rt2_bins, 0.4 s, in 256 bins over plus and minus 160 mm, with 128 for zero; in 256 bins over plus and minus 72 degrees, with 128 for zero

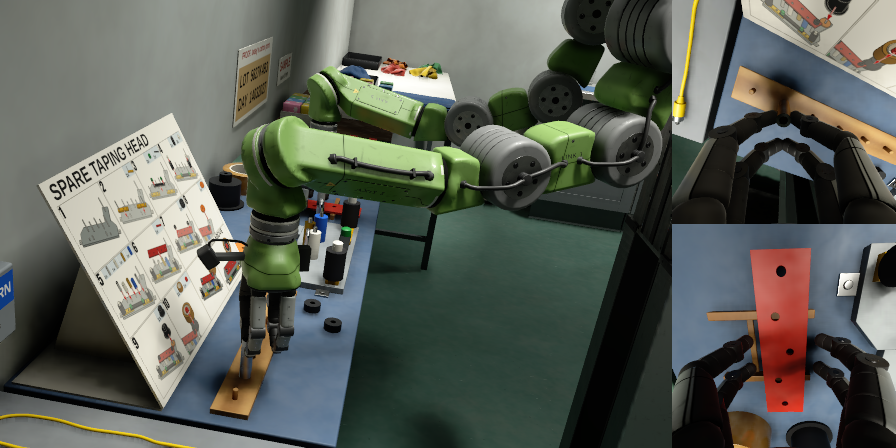R 571 -262 31, -1 0 -100, 0 100 0, 68, tips 18 -42 147, 18 43 146, -18 43 147, -18 -42 147. L 542 426 62, 0 0 -100, 39 -92 0, 10, tips 18 12 146, 18 -14 146, -18 -7 146, -18 4 147. Base. Camera 416 1180 525, 7 -93 -35, -98 -12 13

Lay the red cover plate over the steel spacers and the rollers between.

0 128 128 121 128 128 127 145 128 134 128 128 123 128 128 123 128 128 133 128 127 105 155 128 128 118 255 128 127 128 128 129 128 128 129 128 128 127 128 128 128 128
